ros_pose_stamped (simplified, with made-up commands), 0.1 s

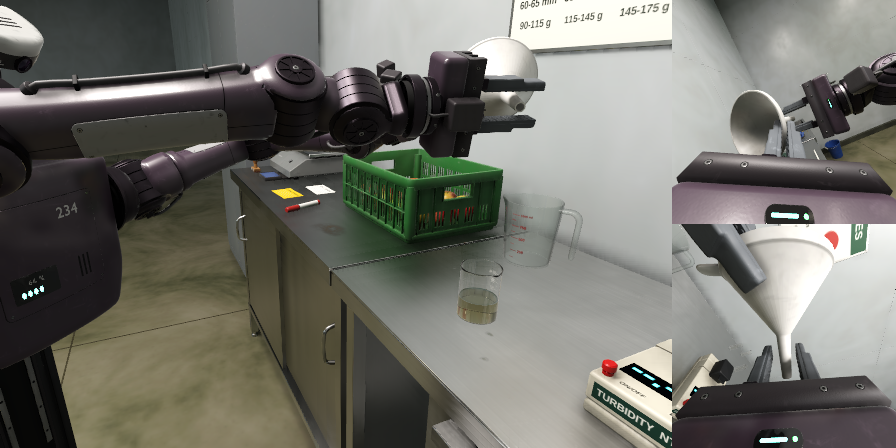R 767 182 1276, 86 52 1, 11 -19 98, 33. L 684 246 1281, 64 -72 27, -55 -67 -50, 6. Camera 747 -391 1307, -35 88 -33, 93 36 -1
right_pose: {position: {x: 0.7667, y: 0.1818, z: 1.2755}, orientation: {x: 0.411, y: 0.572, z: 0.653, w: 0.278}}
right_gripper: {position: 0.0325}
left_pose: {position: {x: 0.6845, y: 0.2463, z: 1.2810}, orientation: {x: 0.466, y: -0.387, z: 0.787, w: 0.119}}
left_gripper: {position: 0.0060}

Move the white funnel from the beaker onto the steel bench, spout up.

right_pose: {position: {x: 0.7667, y: 0.1818, z: 1.2755}, orientation: {x: 0.411, y: 0.571, z: 0.654, w: 0.279}}
right_gripper: {position: 0.0125}
left_pose: {position: {x: 0.6844, y: 0.2461, z: 1.2811}, orientation: {x: 0.466, y: -0.387, z: 0.787, w: 0.119}}
left_gripper: {position: 0.0000}
